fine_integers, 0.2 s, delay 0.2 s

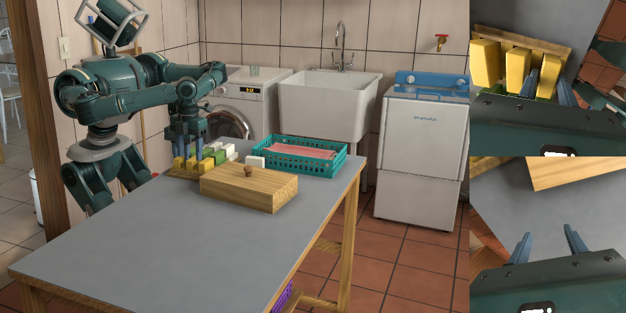R 561 -262 172, -1 0 -100, 100 -5 -1, 60. L 381 -60 57, 0 -1 -100, -100 -6 0, 36. Base. Camera 1373 -1424 693, -46 82 -35, 87 48 -1
56090,-26204,17244,-22716,-21634,73,5957,38126,-5974,5718,22820,-21503,98,3641,0,0,0

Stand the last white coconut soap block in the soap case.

56089,-26210,17244,-22716,-21634,73,5957,38108,-5997,7319,22809,-21508,113,3644,-8,9,-1
